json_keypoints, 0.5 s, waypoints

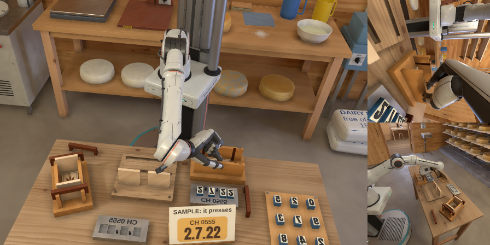R 514 422 98, -31 69 -65, -92 -38 3, 3, tips 21 48 177, 22 82 178, 9 64 89, -14 61 80, -31 59 72. Base. Camera 1403 645 1074, -69 -30 -66, -44 90 6
{"arm": {"points": [551.5, 338.7, 176.5, 524.8, 426.2, 97.9, 503.2, 417.2, 98.7], "thumb": [20.9, 48.5, 176.5], "index": [22.4, 82.1, 178.4], "middle": [9.5, 64.4, 89.1], "ring": [-14.4, 61.1, 79.5], "little": [-31.5, 59.5, 71.9]}, "base": [0.0, 0.0, 0.000]}

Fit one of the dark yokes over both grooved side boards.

{"arm": {"points": [556.4, 307.4, 217.5, 543.9, 390.0, 128.5, 507.0, 365.3, 122.1], "thumb": [20.9, 34.2, 176.5], "index": [21.3, 98.4, 178.2], "middle": [8.6, 63.1, 101.6], "ring": [-14.3, 57.8, 90.5], "little": [-29.9, 54.6, 82.0]}, "base": [0.1, -0.2, 0.000]}
